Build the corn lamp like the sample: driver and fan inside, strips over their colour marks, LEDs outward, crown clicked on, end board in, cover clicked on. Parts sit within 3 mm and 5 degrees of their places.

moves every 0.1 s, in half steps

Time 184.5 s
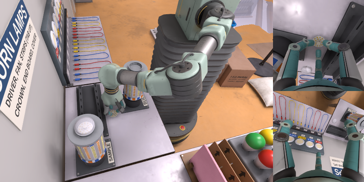C548 R465552457500600500510500401142t500418647i571541647m429541647e507515509 L485664361500600500452500412027t500522647i519489647m481489647e543577331

L501520502
L501510502
L501502502
hold
hold
Lt500496500i496502500m504503500
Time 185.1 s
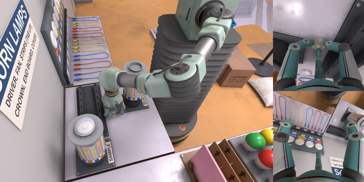C548 R465552457500600500510500401142t500418647i571541647m429541647e507515509 L485668361500600500452500412027t500522647i519489647m481489647e543579332

Lt500495500i495503500m505503500
Lt500495500m505503500
Lt500495500i495503500m506503500
Lt500495500i495503500m506503500
Lt500495500i495503500m506503500
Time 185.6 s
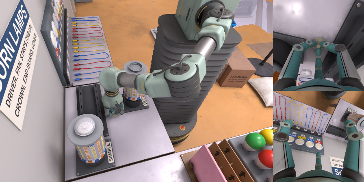C548 R465552457500600500510500401142t500418647i571541647m429541647e507515509 L485668361500600500452500412011t500514647i512493647m489494647e543579332

Lt500495500i495503499m506503499
Lt500498499i497502498m503502498
Lt500495497i493504496m507504496
Lt500493496i490506494m510506494
Li491505495
L502488503m509505495e495492503
